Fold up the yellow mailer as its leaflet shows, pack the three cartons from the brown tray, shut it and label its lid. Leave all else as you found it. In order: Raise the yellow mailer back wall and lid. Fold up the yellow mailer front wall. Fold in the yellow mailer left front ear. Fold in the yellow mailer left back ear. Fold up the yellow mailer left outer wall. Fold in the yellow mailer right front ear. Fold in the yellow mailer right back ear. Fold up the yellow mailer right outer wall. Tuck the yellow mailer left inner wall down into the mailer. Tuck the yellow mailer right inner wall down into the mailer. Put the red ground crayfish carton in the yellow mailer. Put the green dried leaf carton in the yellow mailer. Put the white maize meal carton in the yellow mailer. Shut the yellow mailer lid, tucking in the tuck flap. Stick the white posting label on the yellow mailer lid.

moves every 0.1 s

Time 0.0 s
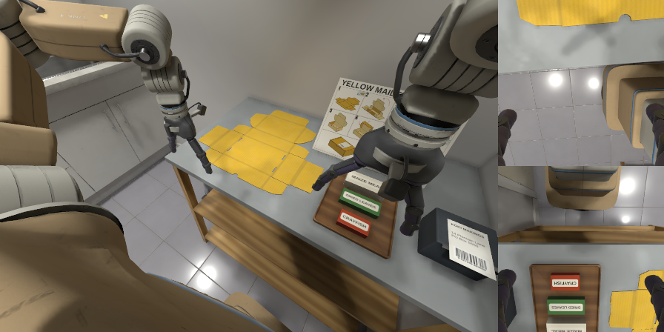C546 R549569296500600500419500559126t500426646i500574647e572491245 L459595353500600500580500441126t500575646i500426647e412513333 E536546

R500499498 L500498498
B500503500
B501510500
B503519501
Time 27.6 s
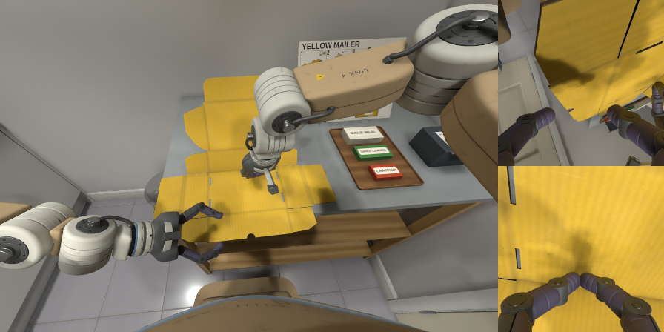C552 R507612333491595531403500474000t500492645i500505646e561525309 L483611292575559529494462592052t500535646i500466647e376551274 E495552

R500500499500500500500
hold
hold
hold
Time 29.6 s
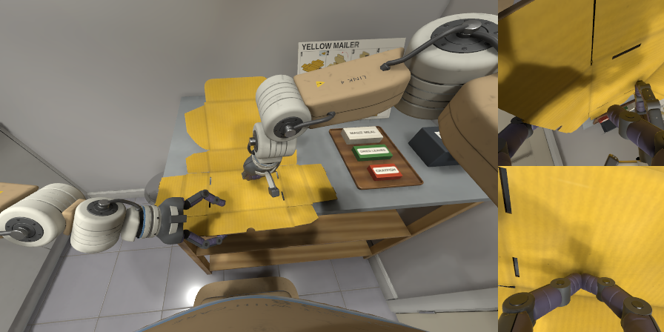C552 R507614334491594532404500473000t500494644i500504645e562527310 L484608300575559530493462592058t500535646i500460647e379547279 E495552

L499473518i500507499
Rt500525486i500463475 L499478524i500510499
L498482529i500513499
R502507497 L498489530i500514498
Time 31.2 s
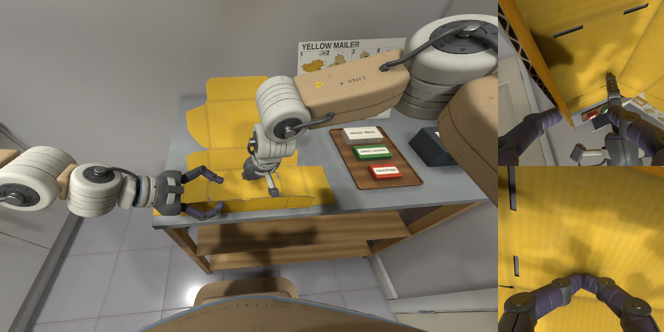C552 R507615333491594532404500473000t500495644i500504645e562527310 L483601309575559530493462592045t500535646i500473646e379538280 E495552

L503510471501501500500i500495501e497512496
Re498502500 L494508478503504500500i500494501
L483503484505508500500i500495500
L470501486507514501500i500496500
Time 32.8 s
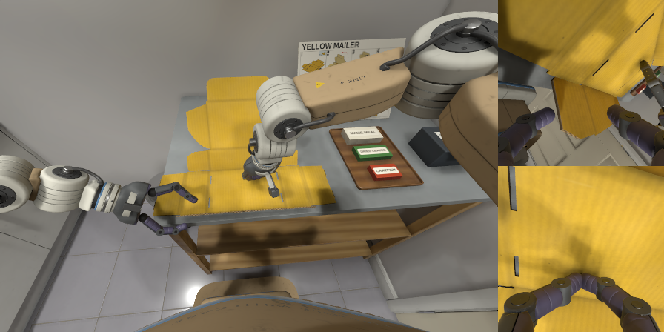C552 R507615333491594532404500473000t500495644i500504645e562526310 L464609304582558505536442573052t500535646i500466646e369539267 E495552

L498499524
L498493526500500501500
L504488527501500502500
L514488525504502503500
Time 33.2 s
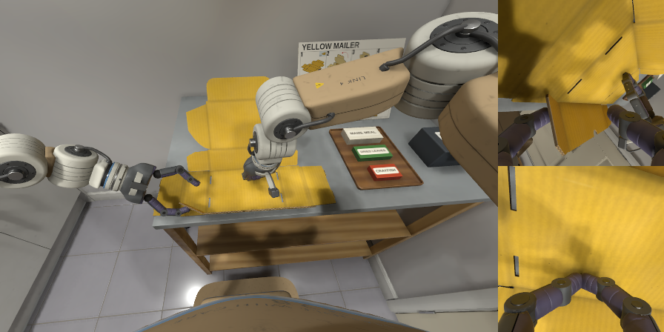C552 R507615333491594532404500473000t500495644i500504645e562526310 L464606315581558505537442573054t500535646i500464647e373537273 E495552

L522489520507504503500i500502500
L527491514510507504500
L530493508512510505500i500503500
L532496501515513505500
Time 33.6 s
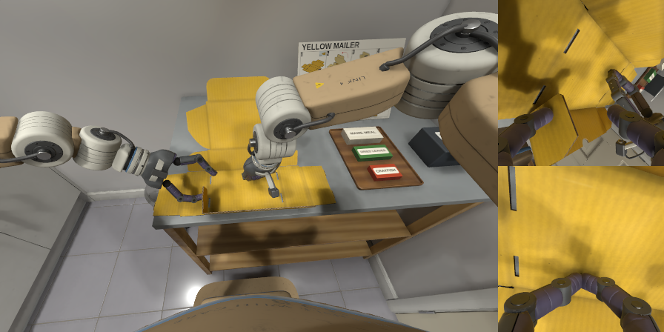C552 R507615333491594532404500473000t500495644i500504645e562526310 L475603320578563504549435558054t500535646i500464647e381534282 E495552

L532498495516515505500e523491521
L529500489517517505500i500503500e522492517
L525502484516517504500e519492514
L520503483513516503500e516495511
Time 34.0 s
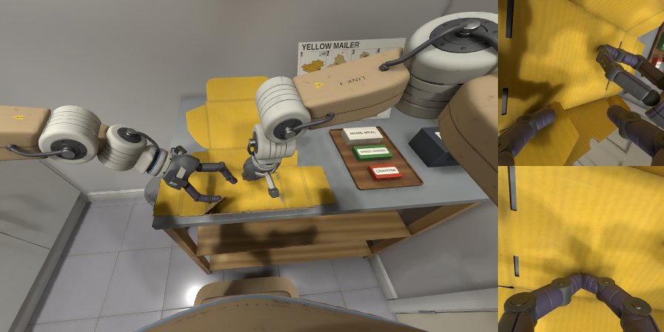C552 R507615333491594532404500473000t500495644i500504645e562526310 L486604315574567501564428527052t500535646i500466647e390531289 E495552

L514503484509512503500
L509502489505507501500
L503499496
L492497507494492498500
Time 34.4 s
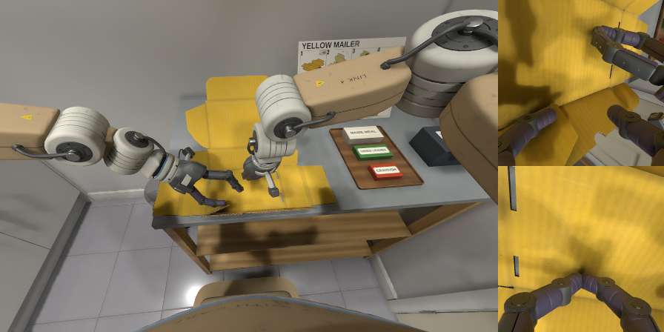C552 R507615333491594532404500473000t500495644i500504645e562526310 L489604312574568499567428518051t500535646i500467647e393529291 E495552

L481494518487483497500i500499499
L471494520481478495500
L466496515479478494500i500498500
L465499506481481494500
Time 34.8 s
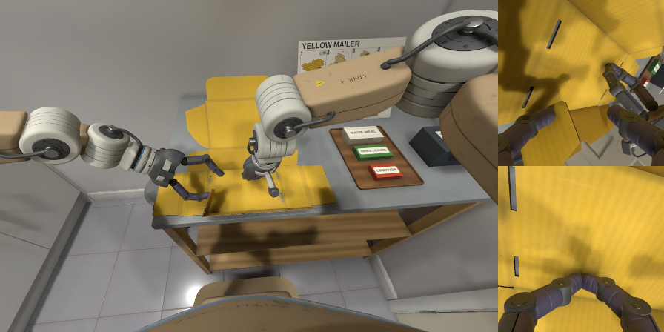C552 R507615333491594532404500473000t500495644i500504645e562526310 L476603320578563504550434556052t500535646i500466646e384532284 E495552

L470501499484485495500
L473502501483485496500
L474502506480484497500
L471502511475480498500
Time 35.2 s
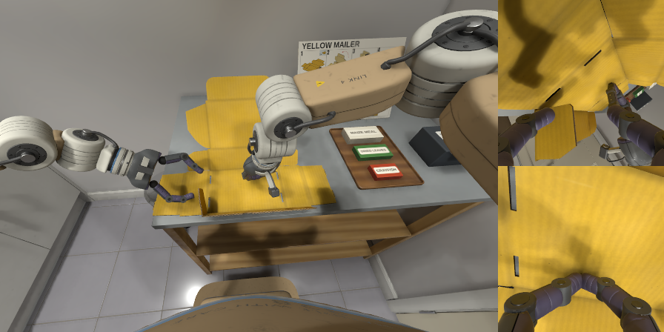C552 R507615333491594532404500473000t500495644i500504645e562526310 L464604322580560506530451582052t500535646i500466646e377536277 E495552

L469503513472478497500
L468503514470476496500e495504493
L469503515469476496500e498504497
L481502517469477496500e504506504
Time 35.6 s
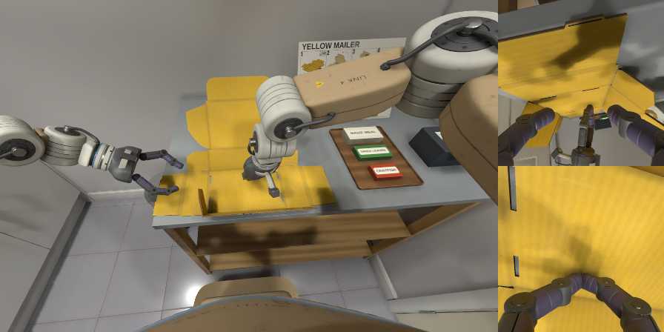C552 R508615333491594532404500473000t500495644i500504645e562526310 L451606329581558508497491600052t500535646i500466646e374538274 E495552

L494501521468477495500
L502500525467477494500
L506500525469477494500
L509501523470479494500
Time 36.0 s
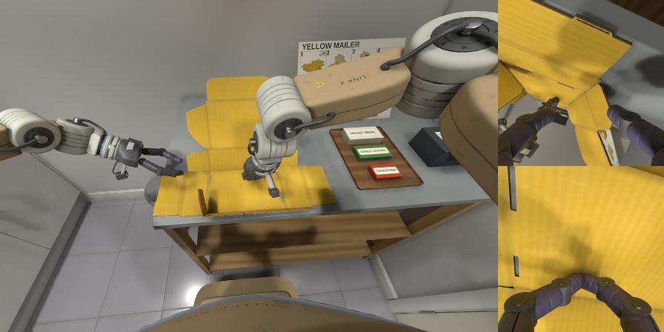C552 R507615333491594532404500473000t500495644i500504645e562526310 L451607339583555508466538586052t500535646i500466646e379542279 E495552

L514502520473482494500
L524503511483489496500
L531505500492494499500
L521502489494495502500
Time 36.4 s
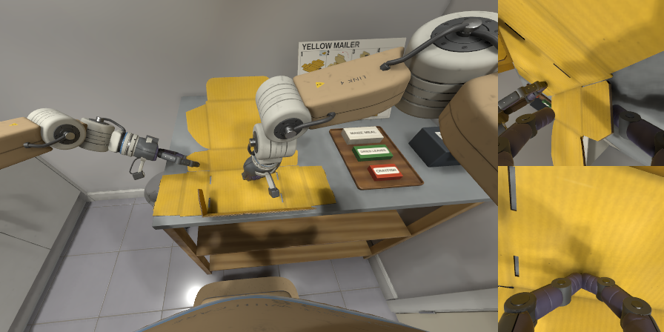C552 R507615333491594532404500473000t500495644i500504645e562526310 L461609342584553508457558569052t500535646i500466646e385548284 E495552

L506497481490493504500
L504489480483489503500
L511482480478485502500
L519481484480485501500e496493497
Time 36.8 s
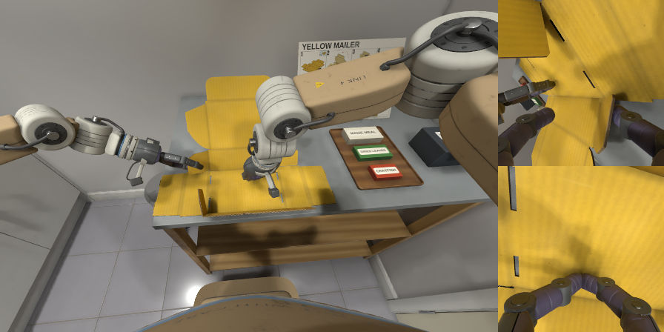C552 R507615333491594532404500473000t500495644i500504645e562526310 L464604335580559509444570543054t500536646i500466646e381546280 E495552

L525485487485487501500
L529489490490489502500
L532493493494491503500
L531497498497492503500
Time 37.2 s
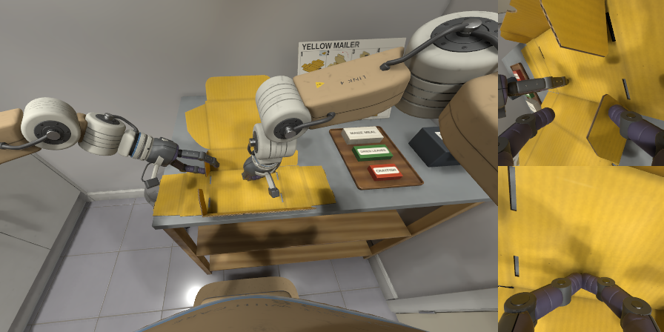C552 R507615333491594532404500473000t500495644i500504645e562526310 L476601332577563513436573525054t500536646i500466646e383545282 E495552

L530501503497492503500t500498500
L526503508497491503500
L521505512497490503500
L517506513497490502500
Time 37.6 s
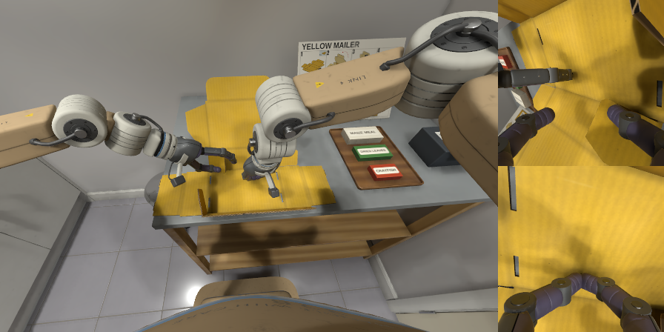C552 R507615333491594532404500473000t500495644i500504645e562526310 L485603336572567520431571512052t500535646i500466646e390546288 E495552

L512505512497491502500
L507503508498494501500
L502500503500498500500
L494495491502505499500
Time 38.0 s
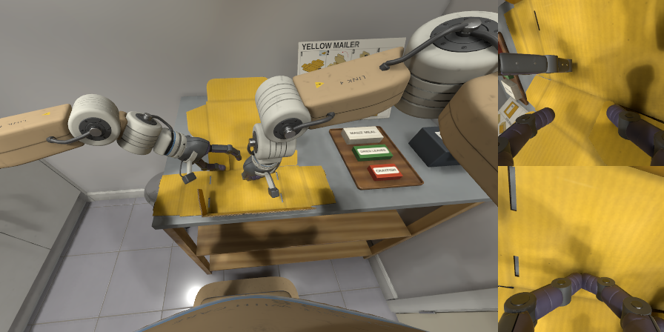C552 R507615333491594532404500473000t500495644i500504645e561526310 L487604338570568523429571506052t500534646i500466646e394547291 E495552

L484490482504511498500
L475489481505514496500e474494482
L469491485505514496500t500501500e474494480
L469496492504511496500e481496485
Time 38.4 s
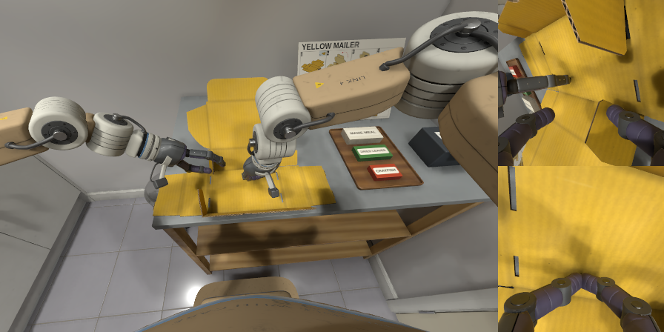C552 R507615333491594532404500473000t500495644i500504645e562526310 L476601332576563514436573524052t500534646i500466646e385545284 E495552

L471500497502508497500
L472500494499501497500
L470498486496494497500
L461498479491487497500
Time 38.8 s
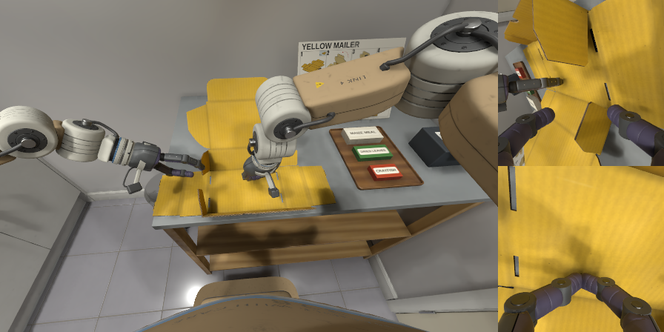C552 R507615333491594532404500473000t500495644i500504645e562526310 L463601328579560514439576520052t500535646i500466646e376545276 E495552

L452499478488482497500
L449502482486479497500
L451505487486479498500
L461504492489483499500
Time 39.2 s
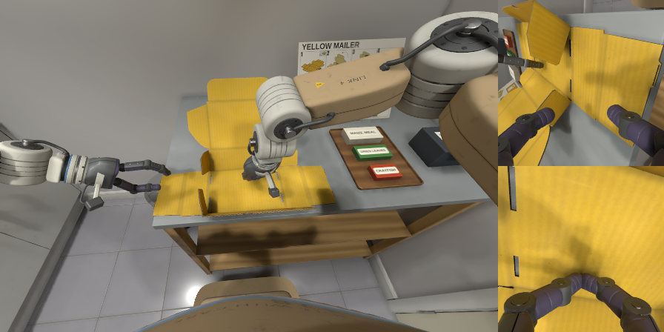C552 R508615333491594532404500473000t500495644i500504645e562526310 L442602322575561526440579487052t500535646i500466646e365544257 E495552

L472503495492487499500
L485501497496492499500
hold
hold
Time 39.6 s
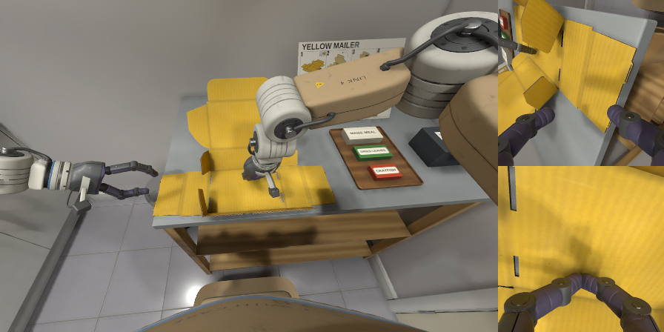C552 R508615333491594532404500473000t500495644i500504645e562526310 L436603321573561530443579477052t500535646i500466646e362544251 E495552

hold
L498509510
L495518520
L498521522
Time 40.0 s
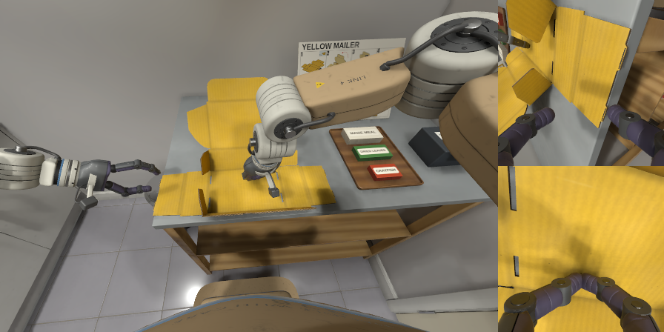C552 R508615333491594532404500473000t500495644i500504645e562526310 L434608327573561529443579477052t500535646i500466646e364545255 E495552

L503520518e510508522
L507513511
L508507506
L506500502
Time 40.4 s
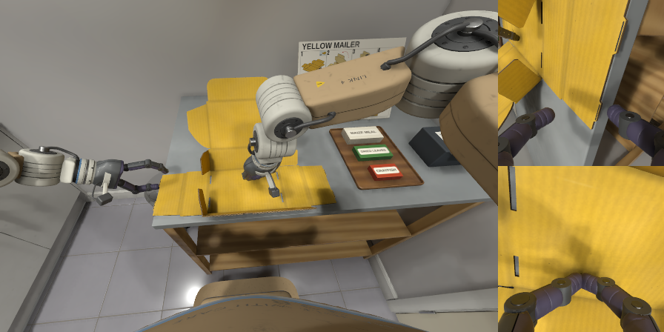C552 R508615333491594532404500473000t500495644i500504645e562526310 L437614331573561529443579477052t500535646i500466646e367548261 E495552

L504496500
L503493499
L502490499
L502488500
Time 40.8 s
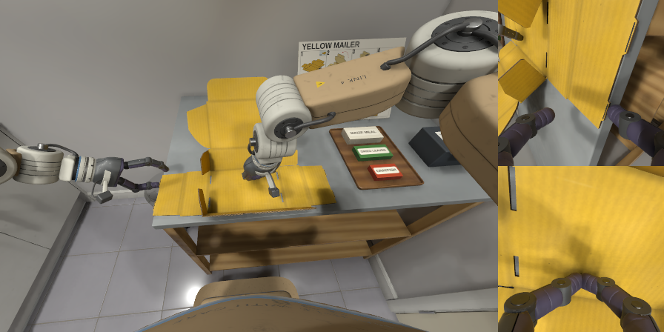C552 R508615333491594532404500473000t500495644i500504645e562526310 L437611332573561530443579477053t500535646i500466646e367547261 E495552

L503487500
L505482499
L506475499
L510471500
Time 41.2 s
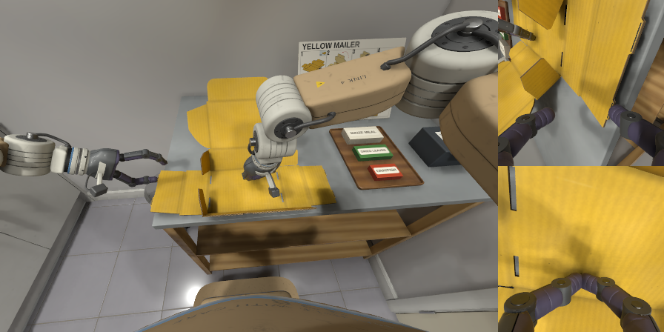C552 R508615333491594532404500473000t500495644i500504645e562526310 L439603332573562530443579477054t500536646i500466646e366545260 E495552

L514470500
L519470501t500498500
L524470501500501499500
L528473501500506498500t500497500
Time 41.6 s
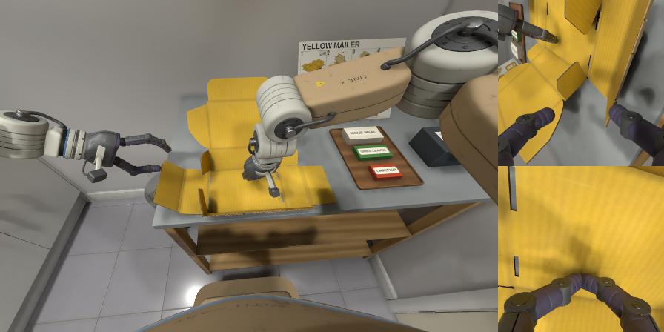C552 R508615333491594532404500473000t500495644i500504645e562526310 L446591332573561529443579478054t500536646i500466646e367541263 E495552

L531477501501511496500
L534480501502513494500
L534483501502511493500e514500522
L534489501501509493500e515502521
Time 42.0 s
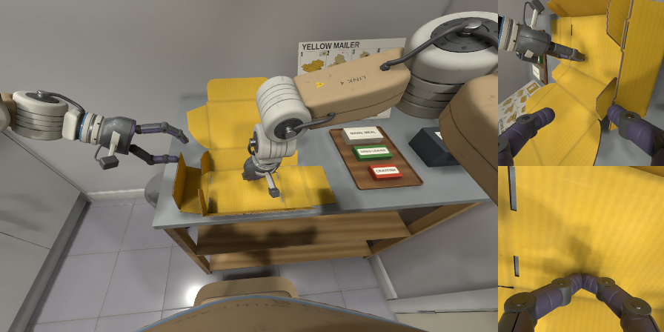C552 R508615333491594532404500473000t500495644i500504645e562527310 L460584333582555517446584489052t500535646i500466646e372540271 E495552

L533495501501509493500e516505521
L528500500501508494500
L521501500501505496500
L512502499
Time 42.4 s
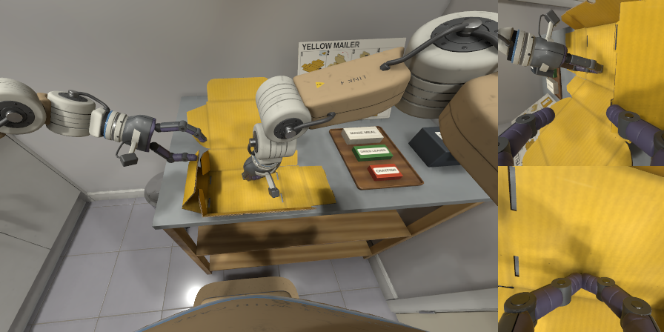C552 R507615333491594532404500473000t500495644i500504645e562526310 L470583333587549509451587494052t500534646i500466646e378542278 E495552

L501502499
L482503498500500501500t500501500
L464506496
L455514495t500502500
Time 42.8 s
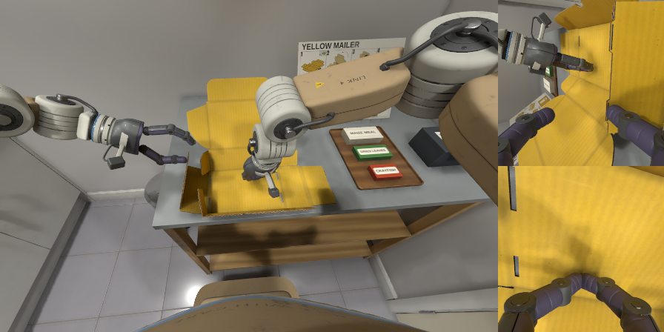C552 R507615333491594532404500473000t500495644i500504645e562526310 L460586332586550509451587495052t500534646i500466646e375542275 E495552

L455523495
L461529497
L466529496502502501500t500501500
L469519490511509504500
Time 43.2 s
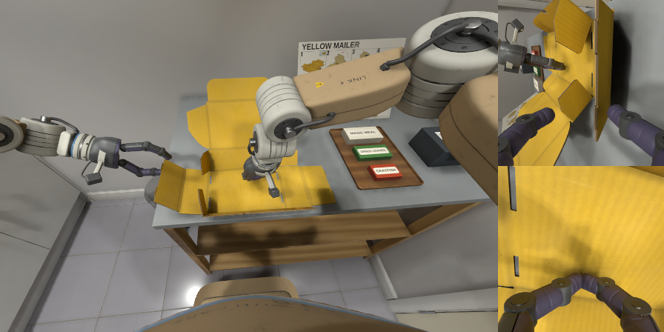C552 R508615333491594532404500473000t500495644i500504645e562526310 L444598330586550508450587498053t500535646i500466646e371544269 E495552

L472507484522516506500
L479501483531522509500
L488502486537526511500
L495503489538528511500e498484500
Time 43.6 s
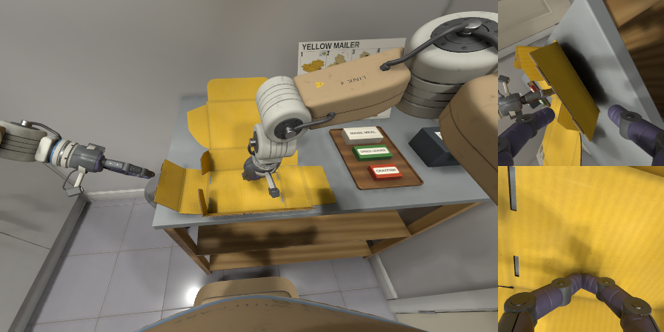C552 R508615333491594532404500473000t500495644i500504645e562526310 L435600325582557506449568553053t500535646i500466646e369540266 E495552

L498504490538529512500
L499504490538530512500
L499504490536530511500
L499503491533530510500
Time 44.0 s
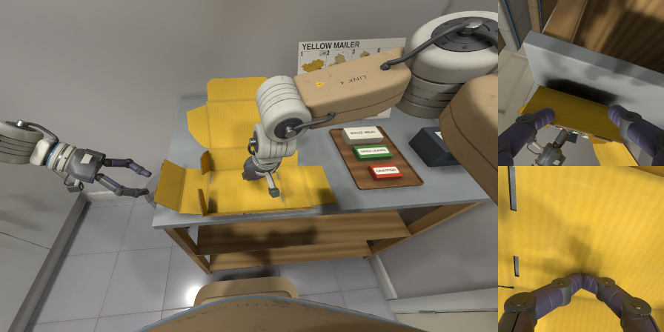C552 R508615333491594532404500473000t500495644i500504645e562526310 L434602321574567505475519595053t500535646i500466646e368534264 E495552

L500503493526525509500
L501501496515515505500
L501499498506506502500
hold
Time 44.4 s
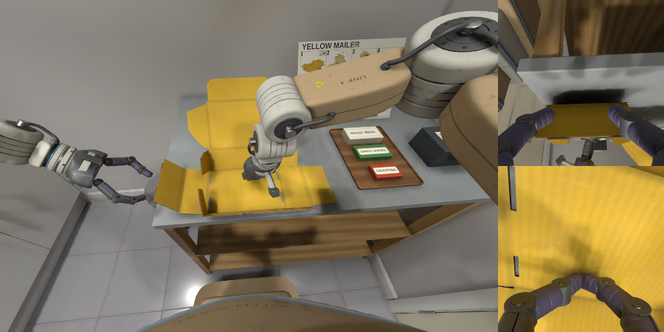C552 R508615333491594532404500473000t500495644i500504645e562526310 L434603319571571505493500600053t500535646i500466646e368533264 E495552

hold
Lt500503501i500496501
Lt500521501i500479501
Lt500543495i500455495
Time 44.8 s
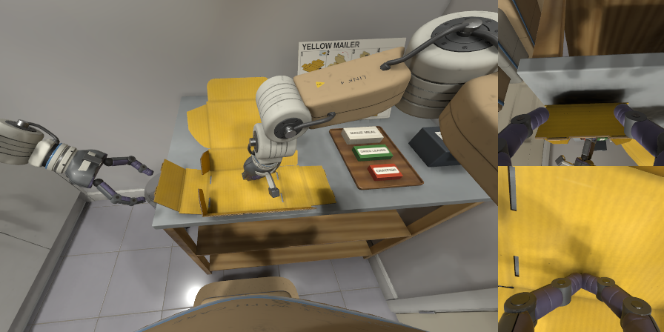C552 R508615333491594532404500473000t500495644i500504645e562526310 L434603319571571505493500600079t500549647i500453648e368532264 E495552

Lt500553485i500447487
Lt500543480i500453481
Lt500524485
Lt500510492i500487491
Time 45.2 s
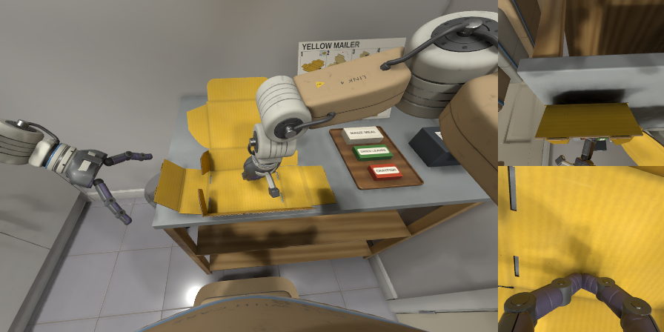C552 R508615333491594532404500473000t500495644i500504645e562526310 L434603319571571505493500600126t500594633i500400631e368532264 E495552

Rt500524485i500464474
Rt500523485i500465474 Lt500506494
Lt500501498
Rt500524485i500464474 L508504502
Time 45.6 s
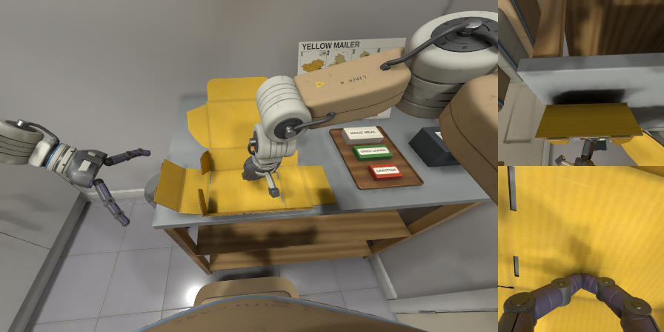C552 R508615333491594532404500473000t500495644i500504645e562526310 L434603320571571505493500600126t500601626i500398629e368533264 E495552

L521514507
L531519509
L535517506
L535512503
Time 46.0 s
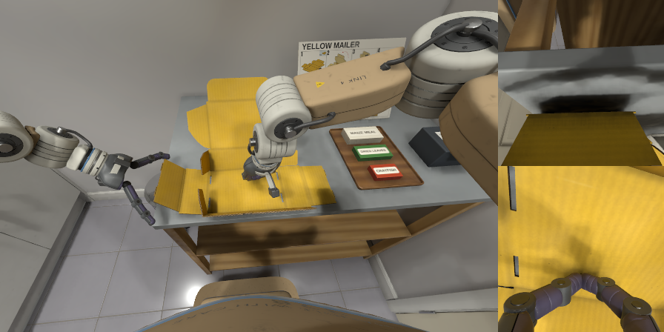C552 R507615333491594532404500473000t500495644i500504645e562526310 L446611323571571504493500600126t500601626i500398629e372537272 E495552

Rt500525485i500463474 L533509501
L531508501e514505518
L531509501
L530507502
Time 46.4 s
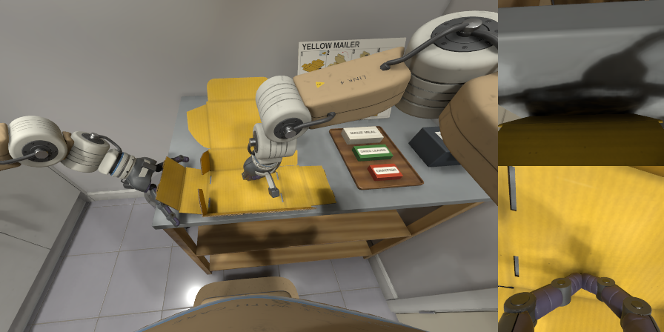C552 R507615333491594532404500473000t500495644i500504645e562526310 L459615323571571504493500600126t500601626i500397629e378539279 E495552

L529505501500500500500
L525503501
L521501501
L518500501i500503502
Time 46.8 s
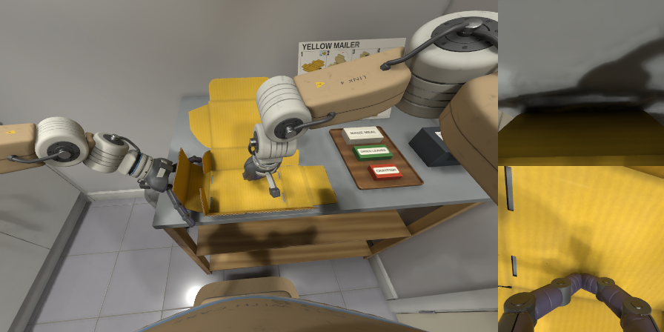C552 R508615333492594532404501473000t500495644i500504645e562526310 L468616324571570504493501600126t500601626i500395626e383542284 E495552

L518502501
L517502500i500504503
L515502500t500501500
L513503499
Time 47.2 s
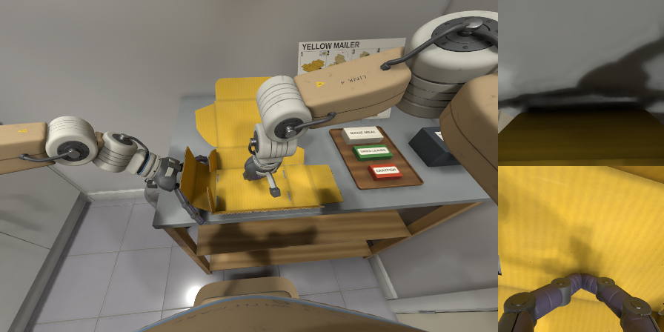C552 R508615333492594532404501473000t500495644i500504645e562526310 L472616325571570505493501600126t500602626i500399629e386542286 E495552

L511502499
hold
Lt500499500i500499499
hold
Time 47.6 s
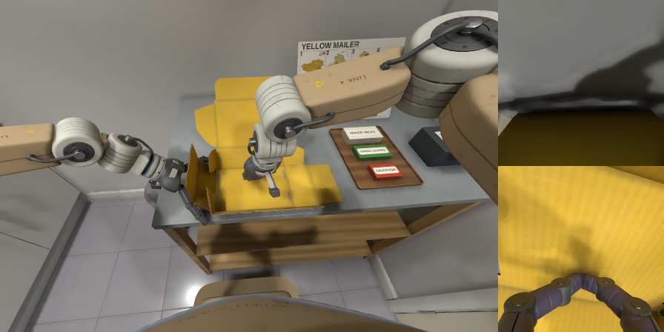C552 R508615333492594532404500473000t500495644i500504645e562526310 L474617324571570504493500600126t500602626i500400630e387543286 E495552

hold
L502497499t500494505i500507504
L503495499t500488510i500513508
L503495499t500488510i500513508
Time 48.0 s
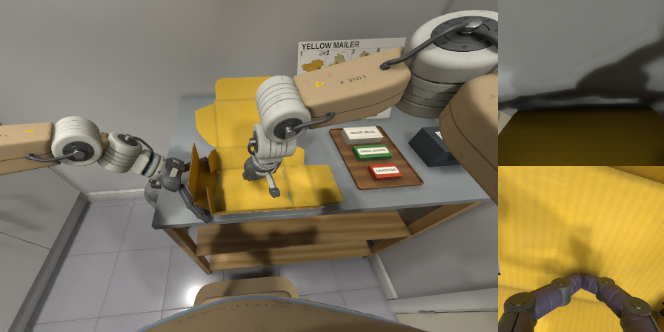C552 R508615333492594532404500473000t500495644i500504645e561526310 L475616324571570505493500600126t500594633i500408635e387543286 E495552

L503496499t500488509i500512508
L502497499t500489508i500512508
Lt500489507i500511507
L501498498t500489507i500512506
